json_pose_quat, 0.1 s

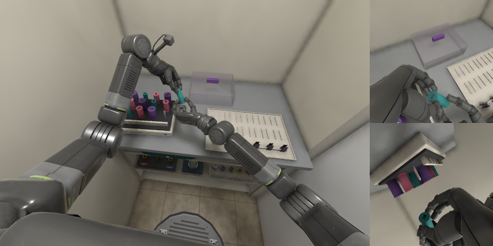R 539 101 189, 90 40 19, -30 87 -40, 20, tips 15 28 125, 24 65 126, 6 62 124, -11 43 56, -22 42 51. L 565 127 230, -31 -48 -82, -95 8 31, 17, tips 16 -32 123, 23 -64 125, 5 -63 124, -10 -40 58, -21 -40 52. Base. Head 9 51. Camera 68 13 643, 62 10 -78, 16 -99 0
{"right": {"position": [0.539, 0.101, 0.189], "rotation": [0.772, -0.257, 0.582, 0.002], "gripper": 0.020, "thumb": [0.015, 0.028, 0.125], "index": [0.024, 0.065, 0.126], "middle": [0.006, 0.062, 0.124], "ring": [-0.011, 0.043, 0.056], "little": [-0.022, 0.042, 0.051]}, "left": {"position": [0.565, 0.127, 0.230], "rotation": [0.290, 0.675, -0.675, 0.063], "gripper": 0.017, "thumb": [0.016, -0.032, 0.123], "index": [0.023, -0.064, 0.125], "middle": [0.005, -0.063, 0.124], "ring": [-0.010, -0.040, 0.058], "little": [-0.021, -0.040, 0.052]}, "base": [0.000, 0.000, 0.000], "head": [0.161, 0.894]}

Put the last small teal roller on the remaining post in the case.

{"right": {"position": [0.529, 0.092, 0.177], "rotation": [0.771, -0.258, 0.582, 0.002], "gripper": 0.034, "thumb": [0.015, 0.019, 0.125], "index": [0.023, 0.074, 0.126], "middle": [0.006, 0.072, 0.125], "ring": [-0.011, 0.042, 0.058], "little": [-0.022, 0.042, 0.053]}, "left": {"position": [0.572, 0.137, 0.246], "gripper": 0.002, "thumb": [0.018, -0.052, 0.116], "index": [0.022, -0.053, 0.121], "middle": [0.005, -0.053, 0.120], "ring": [-0.010, -0.041, 0.056]}, "head": [0.158, 0.894]}
